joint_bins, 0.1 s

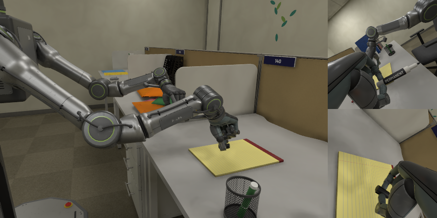R joints 41 33 64 48 -70 -56, 821 -442 53, 25 -22 -94, 68 74 0, 4, tips 20 39 128, 22 69 129, 7 54 74, -12 52 66, -27 50 60. L joints 55 -10 56 56 -77 -60, 715 -182 117, 0 -42 -91, -8 90 -42, 3, tips 21 -39 128, 22 -66 130, 8 -53 75, -12 -51 67, -26 -49 61. Torso joints 666. Camera 347 -1085 437, 32 90 -29, 94 -34 -1

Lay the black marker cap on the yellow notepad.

136 127 109 125 138 129 0 128 128 128 128 128 128 128 128 128 128 128 128 128 128 128 128 128 128 128 128 128 0 128 128 128 128 128 128 128 128 128 128 128 128 128 128 128 128
